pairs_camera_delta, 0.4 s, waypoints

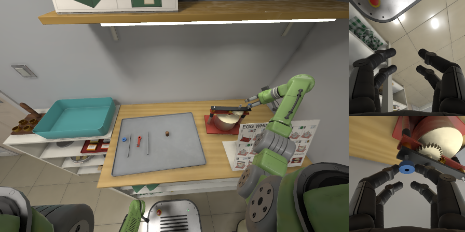R 468 -84 751, -25 18 95, -89 35 -30, 24, tips 19 -19 147, 18 21 147, -18 14 145, -18 -16 145. L -261 682 828, -23 70 67, -45 53 -71, 40, tips 18 28 147, 18 -28 147, -18 -28 147, -18 28 147. Base. Camera 1619, 0 -64 -77

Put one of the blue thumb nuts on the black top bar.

R: position x=+0 y=+3 z=+3 rotation rx=+0.5 ry=-0.1 rz=-0.3 grip=-15 thumb thumb_x=+0 thumb_y=+5 thumb_z=-2 index index_x=+0 index_y=-6 index_z=-1 middle middle_x=+0 middle_y=+1 middle_z=+0 ring ring_x=+0 ring_y=-2 ring_z=+0 | L: position x=-1 y=+1 z=+0 grip=-1 index index_x=+0 index_y=+0 index_z=+0 middle middle_x=+0 middle_y=+0 middle_z=+0 ring ring_x=+0 ring_y=+1 ring_z=+0 | base forward=+0 left=+0 turn_left=+0.0
